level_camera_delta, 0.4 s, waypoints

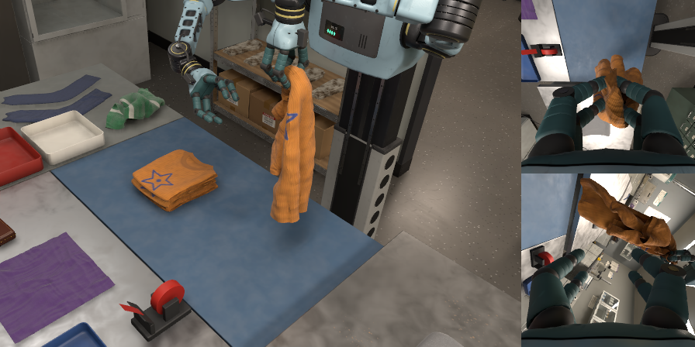R -58 640 1123, 57 24 -79, 52 -85 11, 62, tips 19 -39 131, 19 39 131, -19 39 131, -19 -39 131. L 82 484 988, 1 100 0, 71 -1 71, 0, tips 19 10 128, 19 -6 127, -19 -9 129, -19 9 129. Base. Camera 994, 4 60 80, 100 -7 0

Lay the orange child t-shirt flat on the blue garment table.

R500514490462486547499t500502500i500498500m500498500r500502500 L500500500500500500500t500477486i500531477m500535474r500465475
